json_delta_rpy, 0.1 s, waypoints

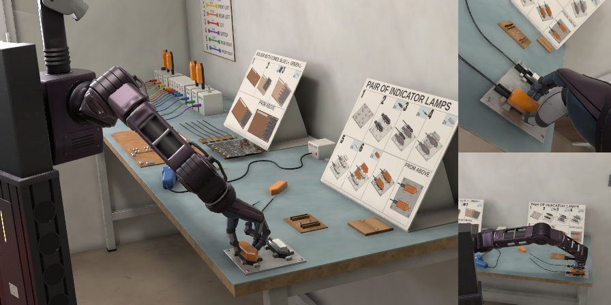R 55 -680 33, 1 0 -100, 92 -39 1, 28, tips 11 17 105, 21 57 106, 6 58 105, -9 37 46, -19 36 42. Base. Camera -878 -1715 615, 63 73 -26, 74 -67 -7

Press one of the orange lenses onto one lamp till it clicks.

{"arm": {"position": {"x": 13.6, "y": 0.5, "z": 26.9}, "rotation": {"roll": -0.1, "pitch": 0.2, "yaw": 0.2}, "grip": 0.62, "thumb": {"thumb_x": 0.6, "thumb_y": -8.8, "thumb_z": -0.9}, "index": {"index_x": -1.0, "index_y": 13.5, "index_z": -0.5}, "middle": {"middle_x": 0.0, "middle_y": 12.5, "middle_z": -0.6}, "ring": {"ring_x": 0.0, "ring_y": -1.6, "ring_z": 4.7}, "little": {"little_x": 0.0, "little_y": -1.0, "little_z": 2.0}}, "base": {"forward": 0.3, "left": 0.2, "turn_left": 0.0}}
